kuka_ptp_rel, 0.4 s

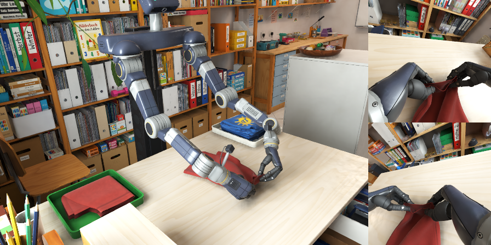R joints 5 47 1 28 54 -56 -1, 664 -83 50, -14 82 -55, 96 -3 -29, 0, tips 14 40 125, 20 52 126, 6 52 128, -13 47 122, -28 49 110. L joints -3 52 -12 22 56 -49 6, 667 -9 50, -22 -74 -64, -95 3 30, 0, tips 15 -38 125, 22 -51 126, 2 -47 126, -13 -47 122, -27 -49 110. Torso joints 591. Base. Camera 1190 -886 717, -69 62 -38, 68 73 -5

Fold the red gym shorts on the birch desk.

R: PTP_REL {A1 -0.08, A2 -0.05, A3 -0.07, A4 0.42, A5 -0.16, A6 -0.13, A7 0.43}
L: PTP_REL {A1 0.34, A2 -0.71, A3 -0.25, A4 1.61, A5 -0.48, A6 -0.55, A7 0.87}
